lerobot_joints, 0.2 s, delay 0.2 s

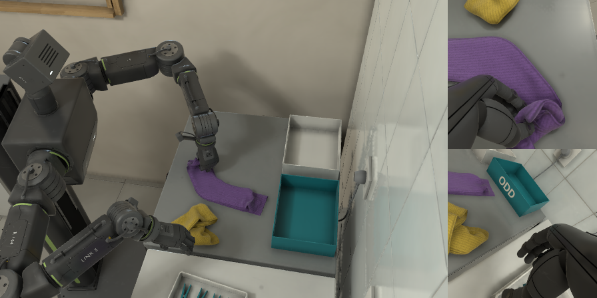R joints 98 92 -89 133 75 -66 36, 419 -324 131, 0 0 -100, 99 15 0, 44, tips 12 11 104, 18 67 105, 3 68 106, -10 68 102, -23 70 92. L joints 93 21 -102 93 95 -80 5, 455 50 27, -29 55 -79, -30 73 61, 4, tips 13 -34 103, 18 -50 105, 4 -50 104, -10 -47 102, -24 -48 92. Torso joints 661. Base. Camera 617 -899 1160, -5 66 -75, 100 1 -6
{"right_j1.pos": 98.0, "right_j2.pos": 92.4, "right_j3.pos": -89.3, "right_j4.pos": 133.2, "right_j5.pos": 75.0, "right_j6.pos": -65.6, "right_j7.pos": 35.7, "right_grip.pos": 55, "right_thumb_x.pos": 12.3, "right_thumb_y.pos": 11.1, "right_thumb_z.pos": 104.3, "right_index_x.pos": 17.8, "right_index_y.pos": 67.5, "right_index_z.pos": 105.5, "right_middle_x.pos": 3.2, "right_middle_y.pos": 68.0, "right_middle_z.pos": 105.6, "right_ring_x.pos": -10.5, "right_ring_y.pos": 68.2, "right_ring_z.pos": 102.3, "right_little_x.pos": -23.0, "right_little_y.pos": 69.9, "right_little_z.pos": 91.9, "left_j1.pos": 92.9, "left_j2.pos": 21.0, "left_j3.pos": -101.7, "left_j4.pos": 93.0, "left_j5.pos": 94.9, "left_j6.pos": -79.7, "left_j7.pos": 5.2, "left_grip.pos": 5, "left_thumb_x.pos": 13.2, "left_thumb_y.pos": -33.7, "left_thumb_z.pos": 103.0, "left_index_x.pos": 18.0, "left_index_y.pos": -49.8, "left_index_z.pos": 104.9, "left_middle_x.pos": 3.6, "left_middle_y.pos": -50.5, "left_middle_z.pos": 104.5, "left_ring_x.pos": -10.3, "left_ring_y.pos": -47.2, "left_ring_z.pos": 102.3, "left_little_x.pos": -23.7, "left_little_y.pos": -48.5, "left_little_z.pos": 91.8, "t1.pos": 660.8, "forward.pos": 0.0, "left.pos": 0.0, "turn_left.pos": 0.0}

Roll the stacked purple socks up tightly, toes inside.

{"right_j1.pos": 98.2, "right_j2.pos": 92.3, "right_j3.pos": -89.0, "right_j4.pos": 133.2, "right_j5.pos": 75.3, "right_j6.pos": -66.0, "right_j7.pos": 35.6, "right_grip.pos": 55, "right_thumb_x.pos": 12.5, "right_thumb_y.pos": 11.3, "right_thumb_z.pos": 104.3, "right_index_x.pos": 17.8, "right_index_y.pos": 67.0, "right_index_z.pos": 105.5, "right_middle_x.pos": 3.3, "right_middle_y.pos": 68.1, "right_middle_z.pos": 105.6, "right_ring_x.pos": -10.4, "right_ring_y.pos": 68.4, "right_ring_z.pos": 102.3, "right_little_x.pos": -22.8, "right_little_y.pos": 69.7, "right_little_z.pos": 91.8, "left_j1.pos": 97.5, "left_j2.pos": 27.2, "left_j3.pos": -107.2, "left_j4.pos": 102.2, "left_j5.pos": 92.2, "left_j6.pos": -61.3, "left_j7.pos": 6.7, "left_grip.pos": 13, "left_thumb_x.pos": 12.7, "left_thumb_y.pos": -27.0, "left_thumb_z.pos": 104.1, "left_index_x.pos": 18.0, "left_index_y.pos": -52.3, "left_index_z.pos": 105.0, "left_middle_x.pos": 3.5, "left_middle_y.pos": -52.8, "left_middle_z.pos": 105.3, "left_ring_x.pos": -10.3, "left_ring_y.pos": -52.9, "left_ring_z.pos": 102.4, "left_little_x.pos": -23.6, "left_little_y.pos": -54.6, "left_little_z.pos": 91.8, "t1.pos": 658.4, "forward.pos": -0.1, "left.pos": 0.2, "turn_left.pos": 0.0}
